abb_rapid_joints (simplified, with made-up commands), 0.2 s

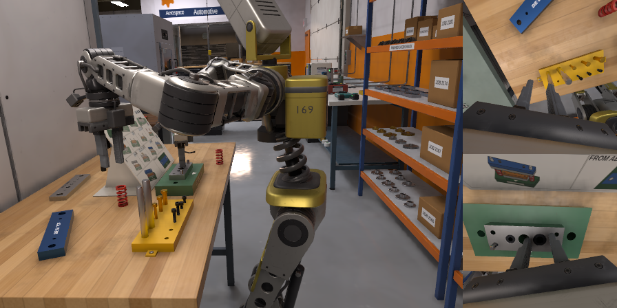R joints 103 32 -118 112 93 -66 50, 389 -114 930, 0 0 -100, 44 -90 0, 36. L joints 113 86 -97 117 99 -104 12, 335 385 1082, 0 0 -100, -35 -94 0, 28. Torso joints 449. Base. Camera -129 1048 1283, 26 -93 -25, -96 -26 -4
T_ROB_R: MoveAbsJ [103.1,32.3,-118.3,111.9,92.7,-66.3,50.1], v10, fine, tool0;
T_ROB_R: g_MoveTo 35.5;
T_ROB_L: MoveAbsJ [113.5,85.7,-96.5,117.1,99.4,-104.2,12.0], v10, fine, tool0;
T_ROB_L: g_MoveTo 27.6;
Set_torso [449.2];
Set_base [0.0,0.0,0.0];

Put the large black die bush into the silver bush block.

T_ROB_R: MoveAbsJ [103.6,32.5,-117.9,112.2,93.3,-66.9,50.0], v30, fine, tool0;
